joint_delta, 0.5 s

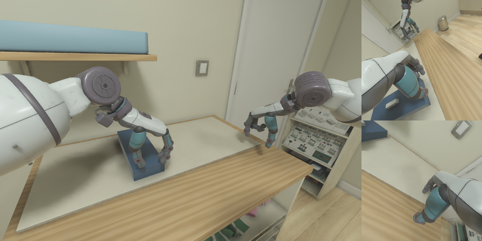R joints 123 82 -74 130 72 -76 48, 620 -352 970, -1 -1 -100, 100 3 -1, 51, tips 21 9 153, 21 107 155, 9 54 93. L joints 126 52 -77 113 111 -68 -28, 645 84 981, 2 0 -100, -4 100 -1, 44, tips 21 -26 153, 34 -90 155, 9 -90 154. Torso joints 292. Base. Camera 253 195 1288, 81 -42 -40, -45 -89 4

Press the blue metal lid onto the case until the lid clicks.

R498499498500497501501501t500499500i500500500m500500499 L536509536534538466551501t500500500i500500500m500500500 T502 B500500500
